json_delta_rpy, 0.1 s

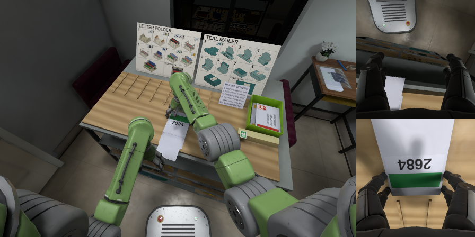R 593 -9 31, 0 0 -100, 30 95 0, 115, tips 18 -67 147, 18 64 146, -18 65 147, -18 -66 146. L 337 144 38, -8 9 -99, 10 99 8, 126, tips 18 74 147, 18 -74 147, -18 -74 147, -18 74 147. Base. Head 0 55. Camera 104 1 717, 57 0 -82, 0 -100 0

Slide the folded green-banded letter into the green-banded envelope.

{"right": {"grip": 0.79}, "left": {"position": {"x": 10.2, "y": -3.2, "z": -0.6}, "rotation": {"roll": 0.2, "pitch": -0.3, "yaw": 1.0}}}
